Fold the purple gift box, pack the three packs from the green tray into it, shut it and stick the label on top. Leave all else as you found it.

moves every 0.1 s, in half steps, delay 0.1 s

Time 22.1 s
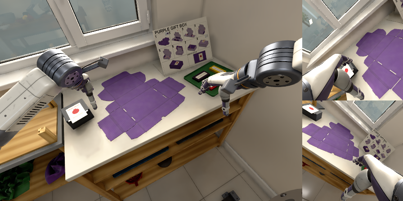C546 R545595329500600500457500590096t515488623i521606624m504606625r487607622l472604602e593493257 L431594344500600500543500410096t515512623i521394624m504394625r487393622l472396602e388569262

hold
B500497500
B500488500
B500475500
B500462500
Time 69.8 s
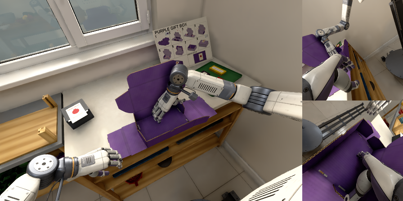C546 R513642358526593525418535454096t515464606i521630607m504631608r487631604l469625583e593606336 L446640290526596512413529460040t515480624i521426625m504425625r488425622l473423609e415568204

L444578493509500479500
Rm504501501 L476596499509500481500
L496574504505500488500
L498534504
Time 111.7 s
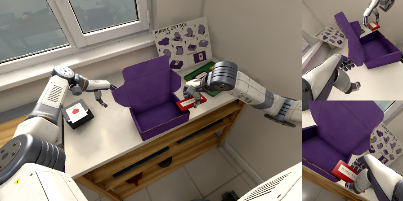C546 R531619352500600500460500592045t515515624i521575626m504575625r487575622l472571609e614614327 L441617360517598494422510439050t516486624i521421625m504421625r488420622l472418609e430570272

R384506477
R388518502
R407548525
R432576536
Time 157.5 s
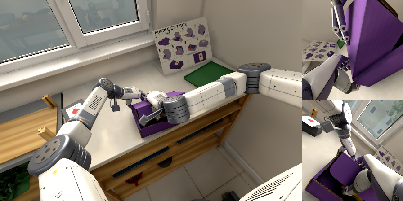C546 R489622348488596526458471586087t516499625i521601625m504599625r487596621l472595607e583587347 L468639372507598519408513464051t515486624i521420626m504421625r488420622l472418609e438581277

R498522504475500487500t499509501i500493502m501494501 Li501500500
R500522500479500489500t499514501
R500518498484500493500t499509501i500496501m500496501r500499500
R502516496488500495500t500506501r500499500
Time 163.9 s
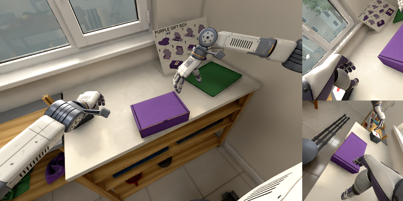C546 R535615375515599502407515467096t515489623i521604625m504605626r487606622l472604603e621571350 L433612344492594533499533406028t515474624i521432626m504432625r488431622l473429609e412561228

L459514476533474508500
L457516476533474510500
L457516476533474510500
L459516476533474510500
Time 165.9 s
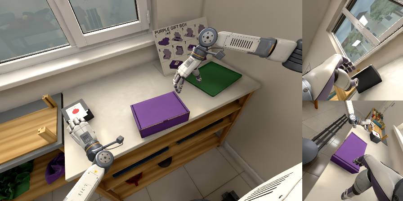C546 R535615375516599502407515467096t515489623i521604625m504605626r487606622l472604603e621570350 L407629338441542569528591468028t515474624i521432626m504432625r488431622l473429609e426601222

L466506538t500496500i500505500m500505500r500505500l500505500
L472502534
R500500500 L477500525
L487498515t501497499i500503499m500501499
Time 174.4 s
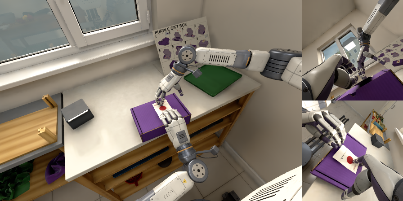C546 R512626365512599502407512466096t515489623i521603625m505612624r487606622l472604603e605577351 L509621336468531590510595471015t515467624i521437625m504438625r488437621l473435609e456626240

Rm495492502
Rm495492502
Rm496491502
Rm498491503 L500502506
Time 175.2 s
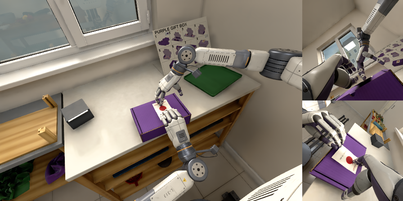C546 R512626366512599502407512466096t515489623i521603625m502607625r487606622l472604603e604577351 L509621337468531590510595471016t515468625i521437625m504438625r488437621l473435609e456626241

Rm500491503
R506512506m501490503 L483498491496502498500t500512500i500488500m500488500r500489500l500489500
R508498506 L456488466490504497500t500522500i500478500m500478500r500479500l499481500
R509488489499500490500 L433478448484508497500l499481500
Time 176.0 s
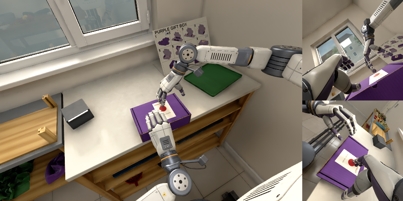C546 R514622360516599502408515464096t515489623i521603625m503598628r487606622l472604603e607574352 L494617326475542587511591459059t515490625i521416625m504416625r488416621l472414610e439615227

R521516447 L408472475484510497500
R514526463 L405472479484510497500
R509534479 L405472479484510495500
R504530492 L425476482488508495500
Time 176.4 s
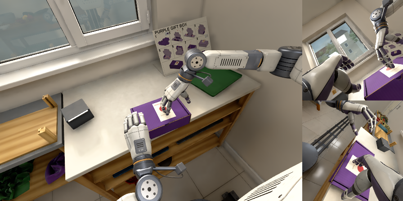C546 R518624349516599502408515464096t515489623i521603625m504605626r487606622l472604603e613576351 L476611320482553583510585448060t515491625i521416625m504416625r488415621l472413609e423595214

R504522498500500498500m500501500 L461488490
R500520506m500502500
R493520518m501503500
R488518531m501503501
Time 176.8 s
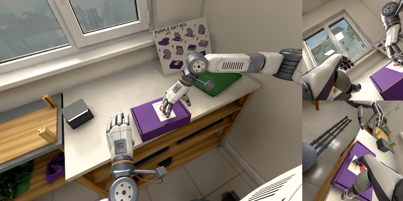C546 R518626348513599503408513464096t515489623i521603625m504604624r487606622l472604603e614577350 L467608317487558581510582443060t515491625i521416625m504416625r488415621l472413609e418583206

R486518537m498504502
R488516533m497504502
R493518522m497504502
hold
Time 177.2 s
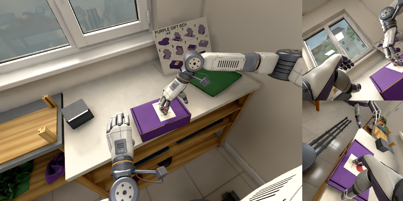C546 R516626352513599502408513463096t515489623i521603625m508604624r487606622l472604603e610578350 L467608317487557581510582443060t515491625i521416625m504416625r488415621l472413609e418583207

Rm496503502
Rm495501502
R500520508
R493520524m494500501
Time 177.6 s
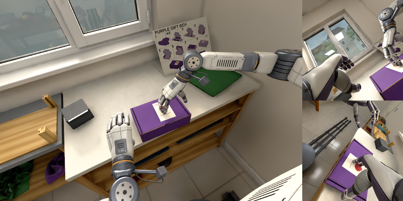C546 R515626353512599502408512463096t515489623i521603625m508607625r487606622l472604603e610578351 L467608317486557581510582443060t515491625i521416625m504416625r488415621l472413609e418583207

R487520545m494500501 L496502504
R481520557m493500501
R481520557m493498501
R490520539m493496502
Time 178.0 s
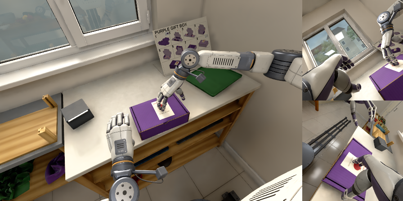C546 R513626359512599502408512463096t515489623i521603625m506609625r487606622l472604603e607578351 L467608317486557581510582443060t515491625i521416625m504416625r488415621l472413609e418583206

R497520522m493495502
Rm494494502
Rm497493502
Rm497492502
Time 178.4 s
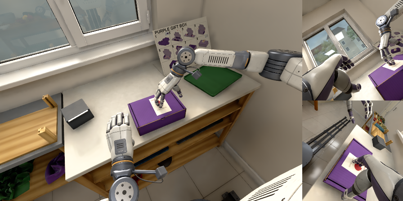C546 R511626363512599502408512463096t515489623i521603625m502610625r487606622l472604603e604578351 L467608317486557581510582443060t515491625i521416625m504416625r488415621l472413609e418583206

R506498508
R512458507m498491503e503464510
R530428506
R558418501m501500500
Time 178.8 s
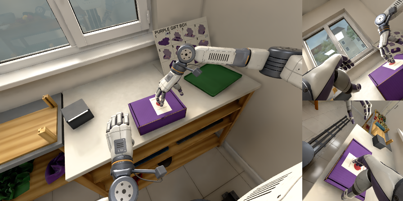C546 R513622364515599502408514463096t515489623i521603625m500602627r487605622l472604603e604576352 L466609318487558581510582443060t515491625i521416625m504416625r488415621l472413609e418583206

R586434493m502503498
R598448494m502504498
R600458496m503503499
R600460498
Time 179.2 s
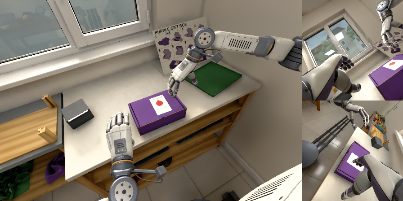C546 R529609363516599503408516464096t515489623i521603625m502604625r487605622l472604603e618569351 L467608318487557581510582443060t515491625i521416625m504416625r488415621l472413609e418583206

R582468497
R544482497
R512496497
hold
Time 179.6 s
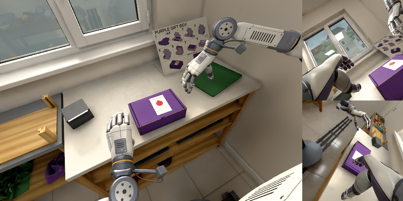C546 R543603362516599503408516464096t515489623i521603625m504605625r487605622l472604603e631566347 L467608318487557581510582443060t515491625i521416625m504416625r488415621l472413609e418583206

hold
hold
hold
hold
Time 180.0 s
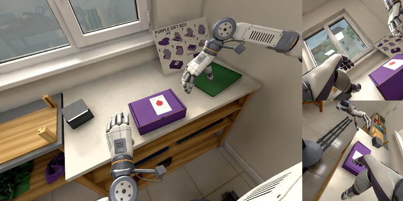C546 R542604362516599502408516464096t515489623i521603625m504605625r487605622l472604603e631566347 L466609318487558581510582443060t515491625i521416625m504416625r488415621l472413609e418583206

hold
hold
hold
hold
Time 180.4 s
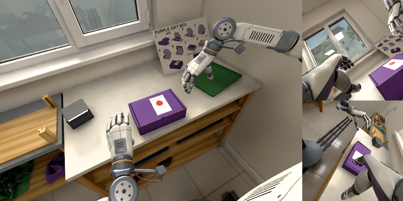C546 R542604362516599502408516464096t515489623i521603625m504605625r487605622l472604603e631566347 L466609318487558581510582443060t515491625i521416625m504416625r488415621l472413609e418583206

hold
hold
hold
hold
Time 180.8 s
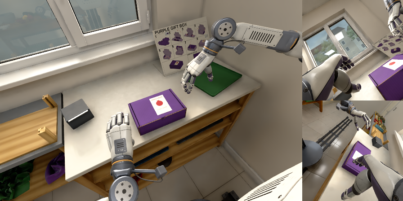C546 R542604362516599502408516464096t515489623i521603625m504605625r487605622l472604603e631566347 L467609318487558581510582443060t515491625i521416625m504416625r488415621l472413609e418583206

hold
hold
hold
hold
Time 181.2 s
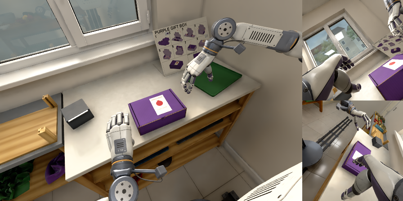C546 R542604362516599502408516464096t515489623i521603625m504605625r487605622l472604603e631566347 L467609318487558581510582443060t515491625i521416625m504416625r488415621l472413609e418583206

done
